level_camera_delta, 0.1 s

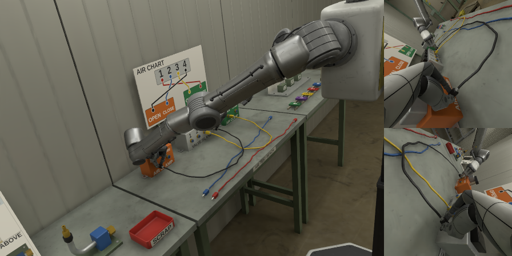R 20 660 1521, -35 90 24, -64 -4 -77, 2, tips 16 37 133, 17 62 135, 7 49 67, -11 46 60. L -260 658 1205, -19 95 26, -67 7 -74, 1, tips 16 -37 134, 17 -62 135, 7 -48 68, -11 -46 61. Base. Camera 720, -6 39 92, 99 16 0

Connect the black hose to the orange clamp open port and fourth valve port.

R497501503500500500498t505535483i507465480m500500500r500499501 L499501504501500500499t504463482i508537479m500500500r500500500 B500500500
